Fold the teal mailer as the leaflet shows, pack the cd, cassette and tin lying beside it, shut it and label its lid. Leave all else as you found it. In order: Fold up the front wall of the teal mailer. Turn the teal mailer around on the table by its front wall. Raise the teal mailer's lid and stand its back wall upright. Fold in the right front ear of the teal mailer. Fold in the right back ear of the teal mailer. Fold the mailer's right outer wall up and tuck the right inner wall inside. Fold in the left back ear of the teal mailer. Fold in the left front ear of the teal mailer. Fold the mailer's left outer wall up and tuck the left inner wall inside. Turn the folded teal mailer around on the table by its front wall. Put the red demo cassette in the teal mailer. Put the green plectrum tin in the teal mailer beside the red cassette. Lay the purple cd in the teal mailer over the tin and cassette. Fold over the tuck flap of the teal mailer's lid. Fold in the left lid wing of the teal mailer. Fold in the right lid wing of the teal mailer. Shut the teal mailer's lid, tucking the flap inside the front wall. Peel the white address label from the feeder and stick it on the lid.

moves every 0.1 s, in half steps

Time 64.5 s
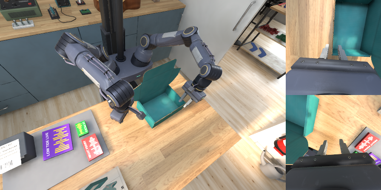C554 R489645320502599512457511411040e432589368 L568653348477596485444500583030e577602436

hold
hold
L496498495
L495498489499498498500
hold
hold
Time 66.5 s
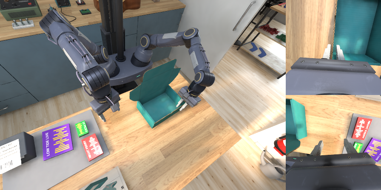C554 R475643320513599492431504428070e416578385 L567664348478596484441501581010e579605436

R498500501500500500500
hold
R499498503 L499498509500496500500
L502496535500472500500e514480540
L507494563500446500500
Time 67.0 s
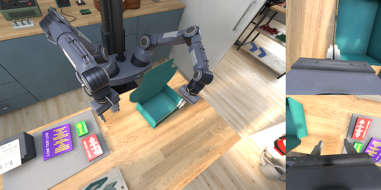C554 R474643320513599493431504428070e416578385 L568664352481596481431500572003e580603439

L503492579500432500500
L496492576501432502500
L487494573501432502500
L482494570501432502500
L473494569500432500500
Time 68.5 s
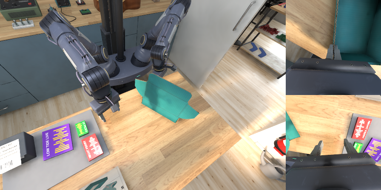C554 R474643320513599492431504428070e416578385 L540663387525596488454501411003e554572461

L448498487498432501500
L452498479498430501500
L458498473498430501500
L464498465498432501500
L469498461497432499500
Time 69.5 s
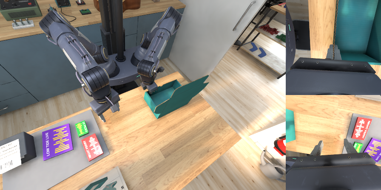C554 R474643320513599492431504428070e416578385 L525663373523596514551500414003e540580433

L501498502499498498500
hold
L501498502
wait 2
L503498501
hold
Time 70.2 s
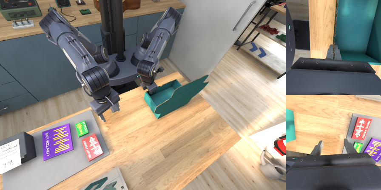C554 R474643320513599492431504428070e416578385 L525663373524596514552500414003e540580433

hold
hold
B500497500
B500487500
B500473500
B499460500
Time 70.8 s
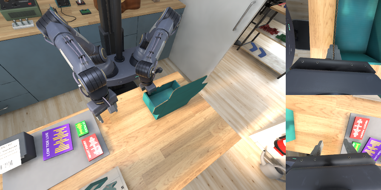C554 R470642318513599492431503428070e412578382 L521663370523596514552500414003e535580430

B499450500
B499443499
B499437499
B499437499
B499441500
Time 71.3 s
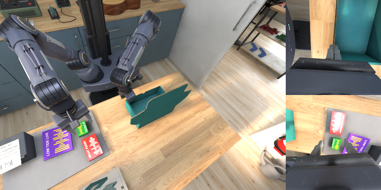C554 R443643302513599492431504428070e385578367 L494663354524596514551500414003e509580415

B499446500
B500456500
B500467500
B500482500
hold
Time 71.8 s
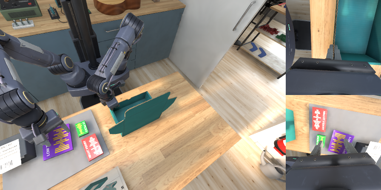C554 R425643292514599493431504428070e368578356 L476663344524596514551500414003e491580405

hold
hold
hold
hold
hold
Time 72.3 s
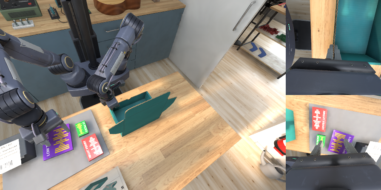C554 R425643292513599492431504428070e368578356 L476663344524596514551500414003e491580404

hold
R534514500495508497524 L501504502
R568528498491518497500 L501510502500500500537
R589528498488522495500
R589516498488522495500 L501496504
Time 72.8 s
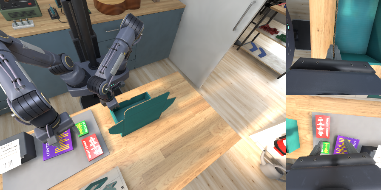C554 R437647291514598486424502435079e372579353 L476664344524596514551500414003e491581404

R581508498490520495500 L499476504
R569506500490518495500 L503458503500502500500
R546516498492512496500 L513444507498510501500
R530532501495506497500 L526438515499520503500
R513552500 L548450525499534503500
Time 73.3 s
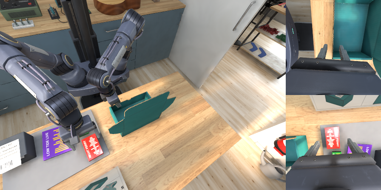C554 R452652290515596477416500446094e381581349 L479653345524596512545500411040e492577409

R505566503 L566468532499548504500
R499546503 L581482538499558504500
R499516503 L586490540500564506500
L587492544500568506500
L587492544500568506500
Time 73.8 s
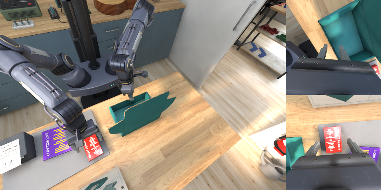C554 R453662290515596477416500446094e382582347 L500649355522598499494500400040e504572430

L587492544497568505500
L586494542497568505500
L586492542500568506500
L584492543500568506500
L585492545499568504500
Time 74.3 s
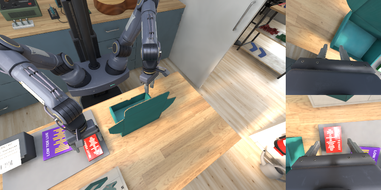C554 R453662290515596477416500446094e382582347 L523647366511598486437496422040e508571450

L583492545499568504500
L580494542499566504500
L570494537499558504500
L546496526499540503500
L523496514501520502500
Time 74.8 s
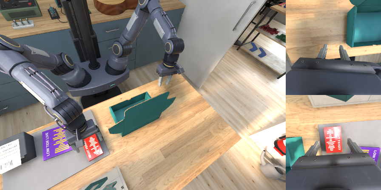C554 R453662290515596477416500446094e382582347 L542645375498598482407492464040e510571456

L506498506500508500500
hold
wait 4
L498498501
R498498501
hold
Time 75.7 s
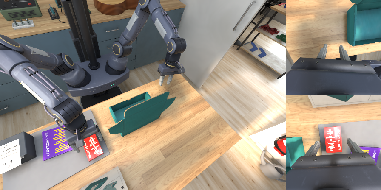C554 R453662290515596477416500446094e382582347 L543645376498598482406492467040e510572456

L498498501
Le509504501
hold
R497512503
R498536507500502500500
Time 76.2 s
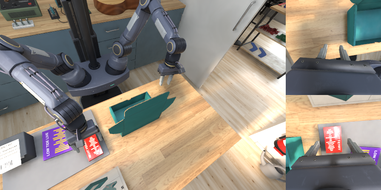C554 R453663290515596477416500446094e382583346 L543645376498598482406492467040e511572456

R498552507
R500550506e505516482
R497534505
R497516503
hold
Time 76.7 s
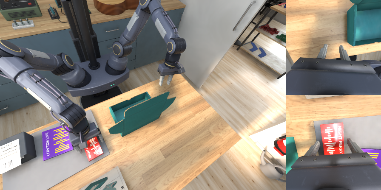C554 R452673291515596477415500447094e383585344 L543645376498598482406492467040e511572456

hold
R499498503500502500468
hold
R501498502500500500500
hold
R498498501
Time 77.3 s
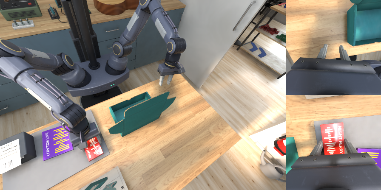C554 R453673291514596477415500447070e383585344 L543645376498598482406492467040e511572456

R498498501
hold
R498498501500500500491
R498478501
R499444503
R501414504
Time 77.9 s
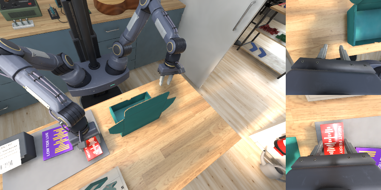C554 R452668291514596477415500447070e382584345 L543645376498598482406492467040e511572456

R501406510
R501416525
R506434546
R512460567
R522480585
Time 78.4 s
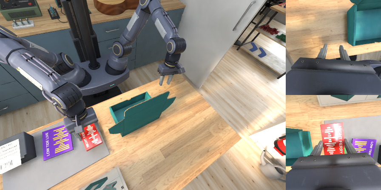C554 R454649300515596477415500447070e380577354 L543645376498598482406492467040e511572456

R537492591500502500500
R554498586
R572500572e541504491
R586500561e559512480
R594498553
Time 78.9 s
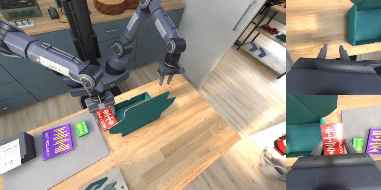C554 R470648321514596477414500448070e388576356 L543645376498598482406492467040e511572456

R596498546
R589502537499502498500
R575508525
R551522516
R528544508
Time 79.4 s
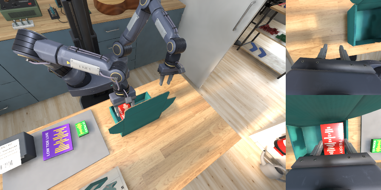C554 R491651329514596476414500449070e407580353 L543645376498598482406492467040e511572456

R511568503
R503586501e521524479
R498582501e518524478
R496570501
R496546501
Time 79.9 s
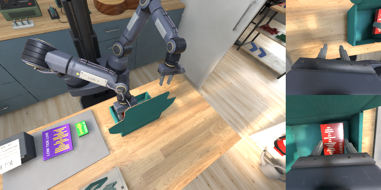C554 R493671329514596476414500449070e412585349 L543645376498598482406492467040e511572456

R498524501
R498510501
hold
hold
R498498501500500500512
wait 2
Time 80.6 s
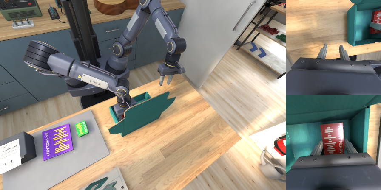C554 R493674329514596476414500449070e413586348 L543645376498598482406492467040e511572456

hold
hold
hold
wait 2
R499492503
R495460506
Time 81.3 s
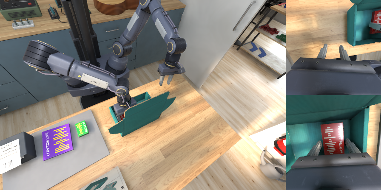C554 R493673329514596476414500449082e413586348 L543645376498598482406492467040e511572456

R494424508
R492404509
R490406507
R474422498
R454446487500500500492
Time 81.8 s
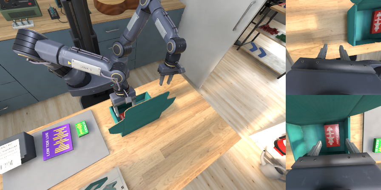C554 R489651330514596476414500449082e406580354 L543645376498598482406492467040e511572456

R430468478e437484505
R415486474500502500500
R403494469
R401498470
R401500470
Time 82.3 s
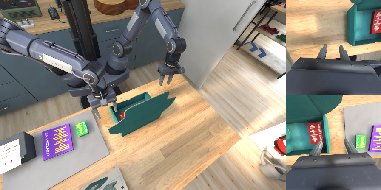C554 R466648323514596476414500449074e387575358 L543645376498598482406492467040e511572456

R398500469
R403498469501502502500
R403498469
R408498472500502500500
R421502476
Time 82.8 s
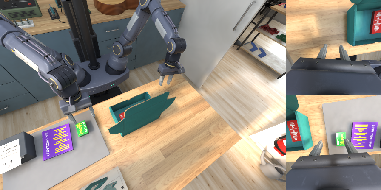C554 R442648315514596476413500450074e371571368 L543645376498598482406492467040e511572456

R438516482
R461530489
R481550493
R491562499
R498546501
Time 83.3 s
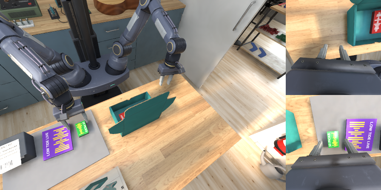C554 R434660312514596476413500450074e368571369 L543645376498598482406492467040e511572456

R501522502
hold
R499502503
hold
hold
R501522502
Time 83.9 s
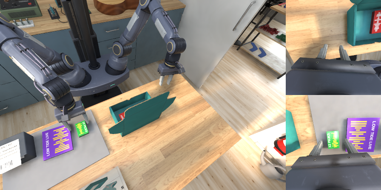C554 R434662312514596476413500451074e369572368 L543645376498598482406492467040e511572456

R501548504
R501554504
R501544504e506512473
R499526504
hold
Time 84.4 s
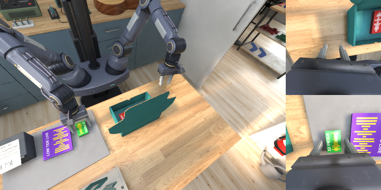C554 R435673313514596476413500451074e371574362 L543645376498598482406492467040e511572456

hold
R498498501500500500467
hold
hold
R501498502
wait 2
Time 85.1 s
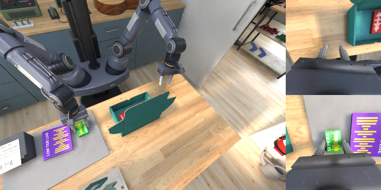C554 R435673313514596476413500451050e371574362 L543645376498598482406492467040e511572456

hold
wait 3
R498492501
R498462501
R498430501
R501410504
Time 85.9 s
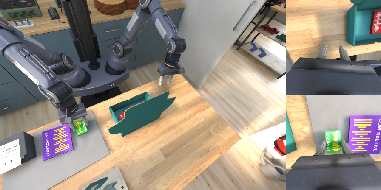C554 R435666313514596476413500451049e369572366 L543645376498598482406492467040e511572456

R508410506
R526426511
R550446518
R573470528
R588486534
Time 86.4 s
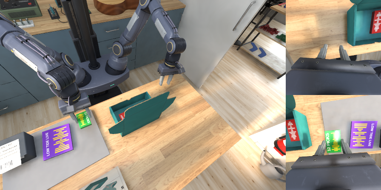C554 R445649316514596476413500451049e371571367 L543645376498598482406492467040e511572456

R597496537500498500500
R602498540
R600500540
R598498539
R600498540e581520471
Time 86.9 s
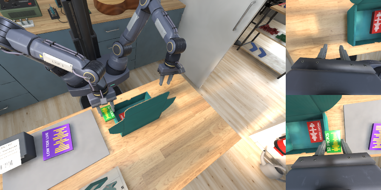C554 R471648326513596477413500450049e389575358 L543645376498598482406492467040e511572456

R598498541499498498500e583522477
R596500539e584524487
R598498539e591526495
R597498537e592528501
R592500534e588530506
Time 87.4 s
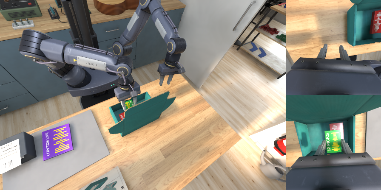C554 R498648336514596477414500449049e412581355 L543645376498598482406492467040e511572456

R575506527
R556516520
R535536512
R514560506
R500578500
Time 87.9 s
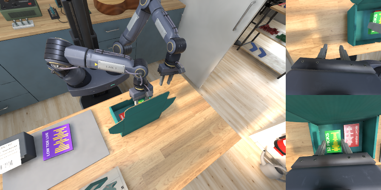C554 R512656341514596476414500449049e426588356 L543645376498598482406492467040e511572456

R497586499
R498576501
R497556503
R496530501e505514490
R498514501
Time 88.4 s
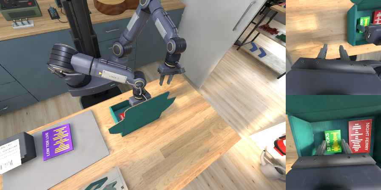C554 R512673341514596476414500449049e429592353 L543645376498598482406492467040e511572456

R498504501
hold
hold
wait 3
R496496499
hold
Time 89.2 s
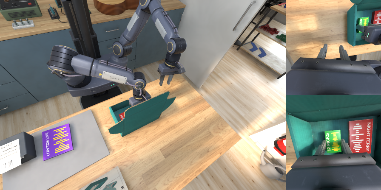C554 R512674341514596476414500449049e429592353 L543645376498598482406492467040e511572456

hold
hold
R498500501500500500511
hold
R498498501
hold
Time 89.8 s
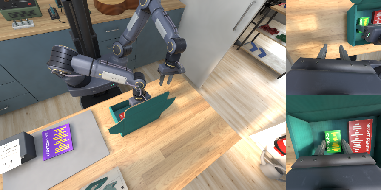C554 R511674341514596476414500449060e429592353 L543645376498598482406492467040e511572456

hold
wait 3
R496492501
R495460504
R494424508
R495404510 L496498501
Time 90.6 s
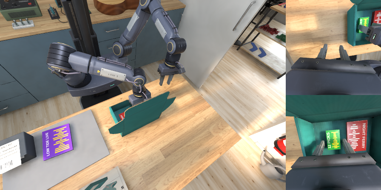C554 R511666341514596476414500449060e427589354 L543645376498598482406492467040e511572456

R490408507500498500500
R472424496501492502500
R451446484501484502460 L491498497500502500480
R429466472501476504500e428478478 L458502479501514497500
R413484468501470504500e415480474 L423506461501526497500
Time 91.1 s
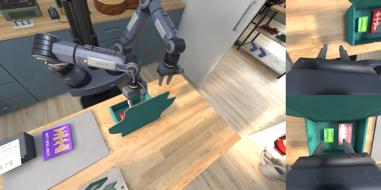C554 R502649339515596478420499440060e415583355 L540646374497598483405492471038e511572455

R401494464502468506500e407482478 L405508450501532497500
R398498462502466506500 L405510450501534497500
R400498462502466506500 L405508450501534497500
R398500462502466506500 L403506450501534497500
R401500464502466506500 L406504452501534497500
